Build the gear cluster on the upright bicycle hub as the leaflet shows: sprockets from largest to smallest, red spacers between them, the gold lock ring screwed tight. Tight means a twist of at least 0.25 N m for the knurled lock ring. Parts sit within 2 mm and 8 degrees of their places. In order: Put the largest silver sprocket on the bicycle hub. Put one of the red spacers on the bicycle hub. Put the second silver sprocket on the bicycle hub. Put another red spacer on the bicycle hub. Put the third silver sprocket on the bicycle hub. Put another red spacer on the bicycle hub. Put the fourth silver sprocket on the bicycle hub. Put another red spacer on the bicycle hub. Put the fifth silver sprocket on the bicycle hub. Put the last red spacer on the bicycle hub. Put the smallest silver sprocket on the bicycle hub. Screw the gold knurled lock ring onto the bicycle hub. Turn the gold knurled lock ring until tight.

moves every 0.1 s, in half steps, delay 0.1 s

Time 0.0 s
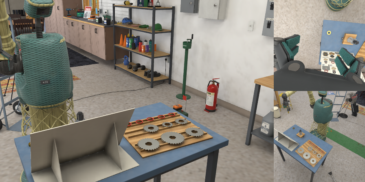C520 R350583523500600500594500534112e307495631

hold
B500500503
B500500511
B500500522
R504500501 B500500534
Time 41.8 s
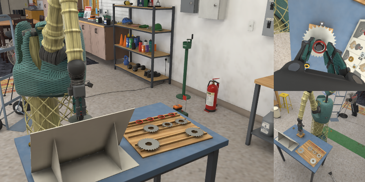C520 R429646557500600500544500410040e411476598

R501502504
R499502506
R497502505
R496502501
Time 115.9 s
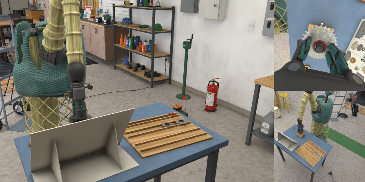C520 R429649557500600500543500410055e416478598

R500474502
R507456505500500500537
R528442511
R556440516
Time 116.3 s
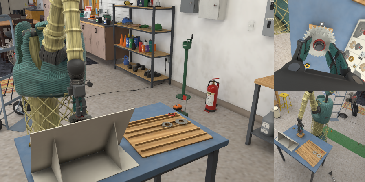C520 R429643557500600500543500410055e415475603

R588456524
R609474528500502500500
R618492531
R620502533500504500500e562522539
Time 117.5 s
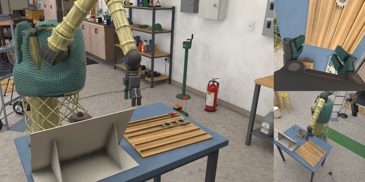C520 R499640576499600500538500408092e455489639

R615534529501504496500
R613536530501504496500
R613538528500504498500
R613542530
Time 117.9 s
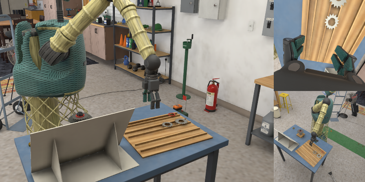C520 R524647583500600500535501406092e469502645

R611546530500502498500
R607548527
R602554524500502498500
R592558522
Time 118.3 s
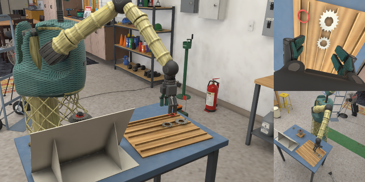C520 R549657590499600500534501406092e482519649

R570556517499502496500
R547546510
R523532502
R510520498
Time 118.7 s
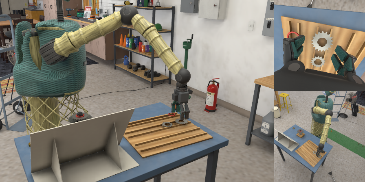C520 R565669594499600500532500405092e490535650

R504512497
hold
R500502498
hold
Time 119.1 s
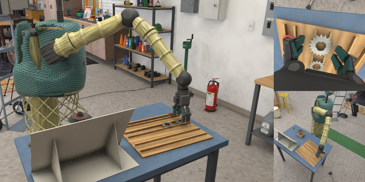C520 R566672594500600500532500405092e491537649

hold
hold
R500506498
R501512494
R501516496
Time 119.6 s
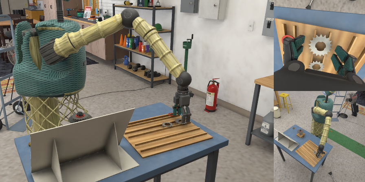C520 R566673594500600500532500405092e492538648

R502514498
R500508500
R500502500
hold
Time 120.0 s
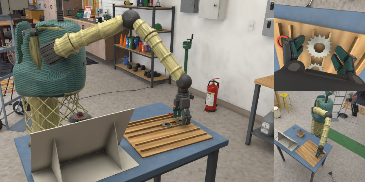C520 R567676593500600500532500405092e493540647

R500500500500500500471
hold
hold
hold
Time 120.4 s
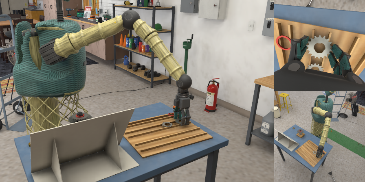C520 R567676593500600500532500405074e493540647

hold
hold
R496478501
R487454498
R462436491500502500500
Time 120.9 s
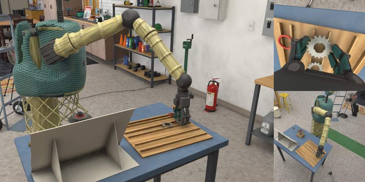C520 R566673593500600500532500405074e492539647

R434430484500506502500
R410432478500510502500
R395440473500512502500
R387450470500514502500
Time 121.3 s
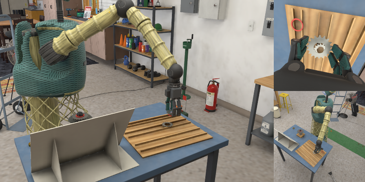C520 R550659589501600500527500404074e484523649

R383456471500516502500
R381462471500516502500
R378464470500518502500
R378468468500520502500
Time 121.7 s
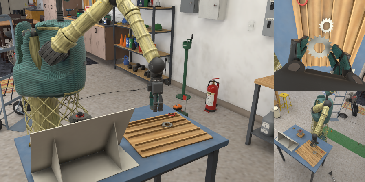C520 R525649582501600500516500401074e472506647

R378472468500520502500
R376476468500518502500
R376478468500518502500
R376480468500520502500
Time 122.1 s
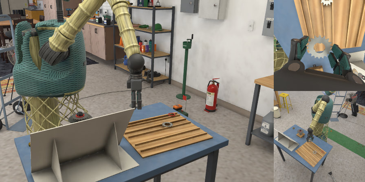C520 R498643575501600500502500400074e460494643

R376482468500518502500
R376484468500518502500
R376488468498516502500e446466463
R374492469498516502500
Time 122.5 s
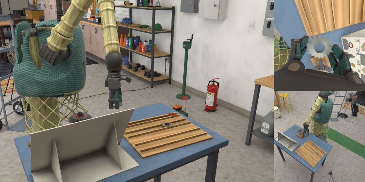C520 R470639568501600500488501401074e448485636

R374494469500514502500
R378500468500512502500
R382506469498508502500
R400512476498504502500
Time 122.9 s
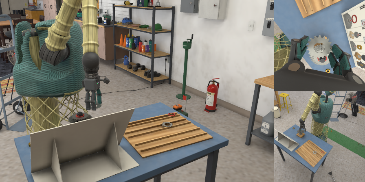C520 R443639561501600500478501402074e434478624

R423518482
R453520488
R479518494
R493510497
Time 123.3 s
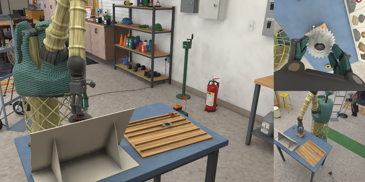C520 R429643558501600500477500403074e425477612

R498504498
R498502500
hold
hold
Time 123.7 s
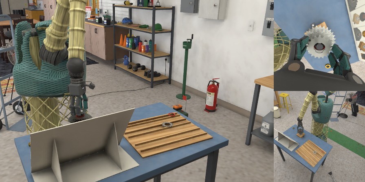C520 R428644558500600500477500403074e426477610

hold
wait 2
R500500500
R500506500
R500508500502502500500
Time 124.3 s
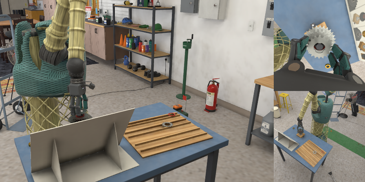C520 R428644558500600500477500403074e426478610

R500510500
R500510500500500500500
R500510500
R500508500
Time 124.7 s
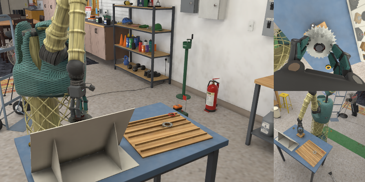C520 R429646557500600500477501403074e426479607

R502504502
R503502504
R503502506
R499502506
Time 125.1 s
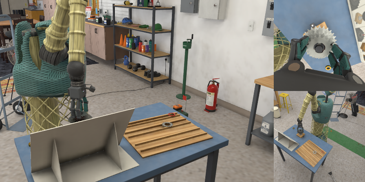C520 R429647557500600500477500403074e426479606

R496502503
R496502501
R496502499
R497502496
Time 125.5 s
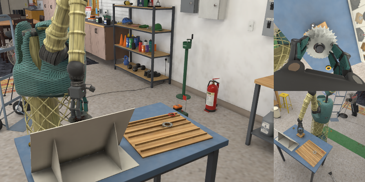C520 R429648558500600500477500403074e426479605

R499502496
R502504498
R502504502
R500506502
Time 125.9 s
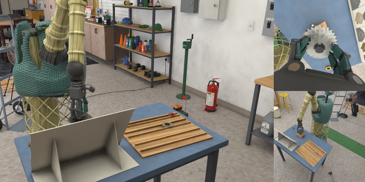C520 R429648557500600501477501403074e426480605

R500508502
R500506500
hold
hold
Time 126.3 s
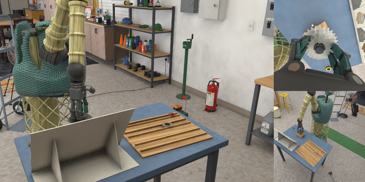C520 R429649558500600500477501403074e426480603

R500502502500500500514
hold
hold
R500498500
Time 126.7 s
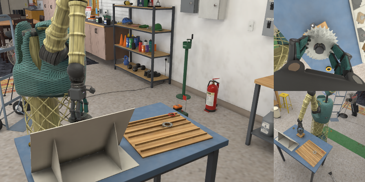C520 R429650558500600501477501403086e426480603

hold
hold
R500492500
R500472502
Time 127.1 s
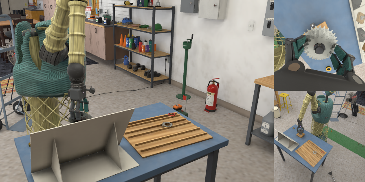C520 R429649558500600501477501403088e426480603

R507452507500500500470
R532440518500498500500
R563442531500494500500
R594460544500490502500
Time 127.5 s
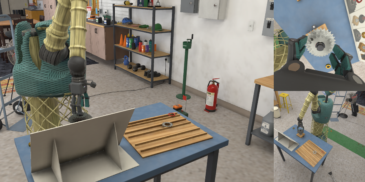C520 R432640559501600500477501403070e428476616

R611478550500486502500
R618492553500482500500e541512570
R618502555500480498500
R616510556502478498500
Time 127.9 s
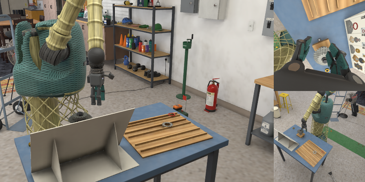C520 R455634569499600500487500401058e438478637

R616514554502478498500
R620518553500478498500
R618522555500476498500
R616524556502476498500
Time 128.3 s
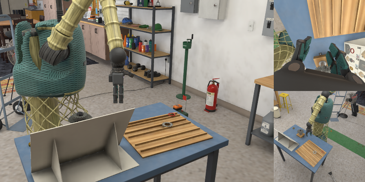C520 R480637581499600500504500400058e449484648

R616528554502476498500
R615532552502476498500
R615534552500478498500
R613536552500478498500
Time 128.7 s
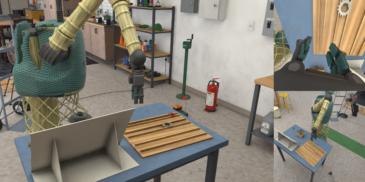C520 R506644593499600500522500403058e460493655

R613540552502480498500
R611544550502482498500
R609550549500482498500
R605554548500486498500
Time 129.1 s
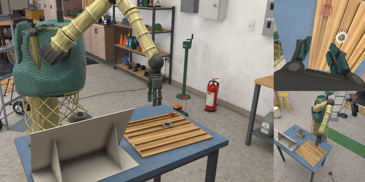C520 R530652605499600500537500407058e471506661

R596558543500490498500
R577558532
R555554522e531544480
R529538513e516520466
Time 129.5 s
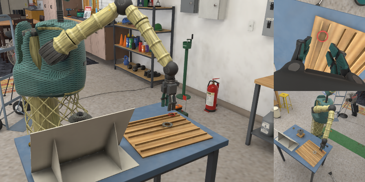C520 R551665614498600499544500410058e482522664

R513522502e507508472
R504512499e503504483
R502506500e502502491
Re502500498
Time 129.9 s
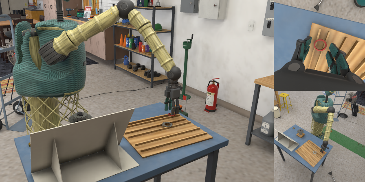C520 R555671616499600499544500410058e485525659

hold
hold
hold
R500506498
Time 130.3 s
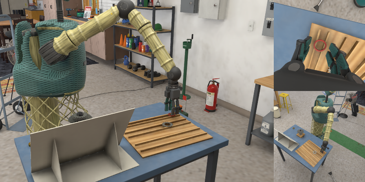C520 R555671616499600500544500410058e485525659

R499512496502500498500
R502514498
R500510498
R500506500
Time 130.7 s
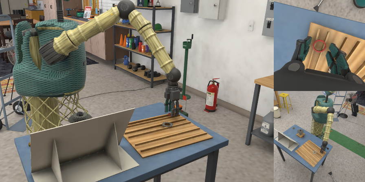C520 R555674615500600500544500410058e486526657

R500504502
hold
hold
hold
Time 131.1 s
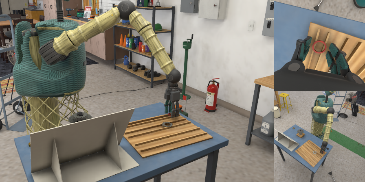C520 R555675615500600500544500410058e486527657

R500498500500498500473
hold
hold
hold
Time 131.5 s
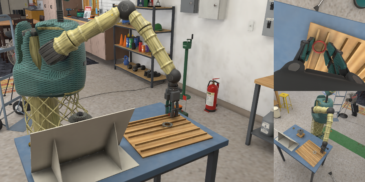C520 R555675615500600500545500411040e486527657

hold
hold
R496478499
R487456496
R465438486
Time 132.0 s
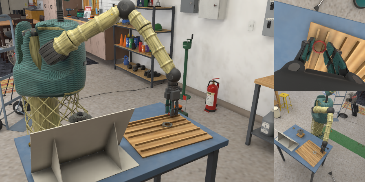C520 R555671615501600500545500411040e485526657

R441434476
R420434464
R404440455
R395448452
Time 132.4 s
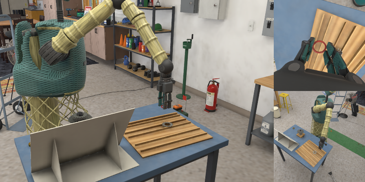C520 R541657609501600500545500411040e476511656

R391456451
R389462450
R387466450
R387470448
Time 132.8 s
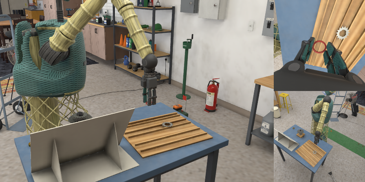C520 R517648598501600500545500411040e463496648

R387472448
R385474448
R385478448
R385480448
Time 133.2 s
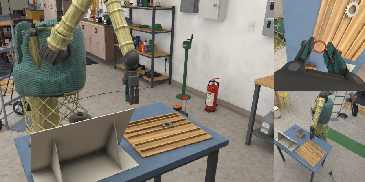C520 R492642587501600500545500411040e449485638

R385482448e437468459
R384486446e437472457
R382488447e439476454
R382490447499500504500e441478454
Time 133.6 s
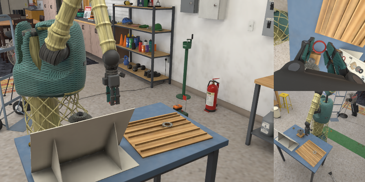C520 R467638575501600501545500411040e434477627

R383494449
R387500448
R393506451
R409514460
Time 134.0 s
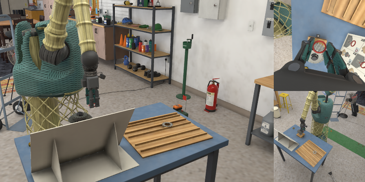C520 R442637564501600501545500411040e419473615

R431520470
R458520481
R480516492
R491510498
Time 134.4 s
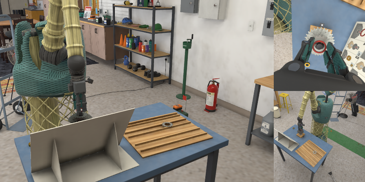C520 R429641558500600501545500411040e412473605

R498504498
hold
R500500500
hold
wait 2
